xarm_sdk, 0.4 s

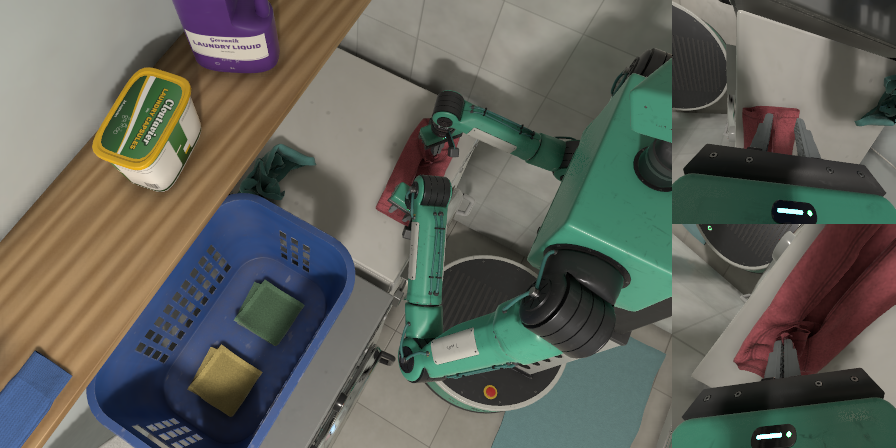R 437 -216 43, -1 -1 -100, 62 78 -1, 3. L 431 42 118, 29 -1 -96, 96 -2 29, 32. Base. Camera 293 577 1403, 19 -31 -93, -87 -49 -2
right.set_servo_cartesian([437.3, -216.1, 43.0, -179.4, -0.2, 141.3])
right.set_gripper_position(20)
left.set_servo_cartesian([431.4, 42.1, 118.0, 163.1, 0.3, 89.0])
left.set_gripper_position(250)
base.move(0.0, 0.0, 0.0)

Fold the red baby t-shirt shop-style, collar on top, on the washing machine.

right.set_servo_cartesian([436.4, -217.2, 41.4, -179.4, -0.2, 141.4])
right.set_gripper_position(0)
left.set_servo_cartesian([431.5, 42.2, 118.0, 163.1, 0.3, 89.0])
base.move(0.0, -0.2, 0.0)
